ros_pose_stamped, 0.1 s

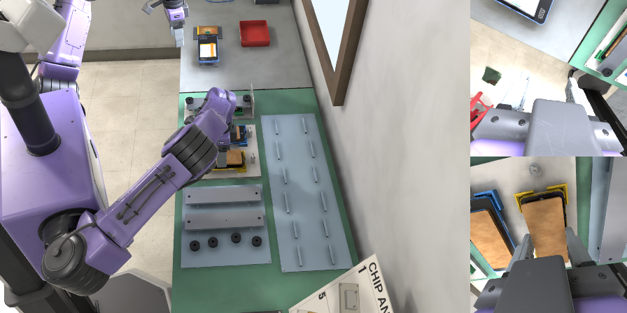R 467 139 870, 0 0 -100, -28 -96 0, 55. L 460 587 1002, 0 0 -100, -2 -100 0, 63. Base. Camera 213 -705 1879, 22 62 -76, 94 -34 0
right_pose: {position: {x: 0.4670, y: 0.1395, z: 0.8701}, orientation: {x: -0.990, y: 0.141, z: 0.002, w: 0.001}}
right_gripper: {position: 0.0554}
left_pose: {position: {x: 0.4604, y: 0.5873, z: 1.0020}, orientation: {x: -1.000, y: 0.012, z: 0.000, w: 0.000}}
left_gripper: {position: 0.0634}
base: {forward: 0.0000, left: 0.0000, turn_left: 0.000}

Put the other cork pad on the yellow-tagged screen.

right_pose: {position: {x: 0.4673, y: 0.1396, z: 0.8685}, orientation: {x: -0.990, y: 0.141, z: 0.003, w: 0.000}}
right_gripper: {position: 0.0505}
left_pose: {position: {x: 0.4604, y: 0.5876, z: 1.0021}, orientation: {x: -1.000, y: 0.012, z: 0.000, w: 0.000}}
